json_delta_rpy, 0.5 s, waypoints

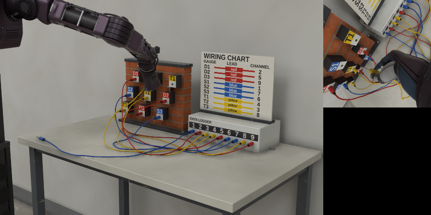R 487 -407 228, 64 65 -41, 12 -61 -78, 2, tips 14 29 104, 13 50 105, 6 38 53, -8 36 47, -19 35 43. Base. Camera -1294 -1157 561, 91 35 -22, 36 -93 0

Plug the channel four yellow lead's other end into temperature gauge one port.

{"arm": {"position": {"x": 37.2, "y": -54.9, "z": -5.2}, "rotation": {"roll": 12.1, "pitch": 8.3, "yaw": -15.7}, "grip": 0.00, "thumb": {"thumb_x": 1.9, "thumb_y": 17.9, "thumb_z": -7.0}, "index": {"index_x": 2.8, "index_y": -17.5, "index_z": -6.9}, "middle": {"middle_x": 0.0, "middle_y": 0.1, "middle_z": 0.0}, "ring": {"ring_x": -0.1, "ring_y": -0.1, "ring_z": 0.6}, "little": {"little_x": 0.3, "little_y": 0.0, "little_z": 0.4}}}
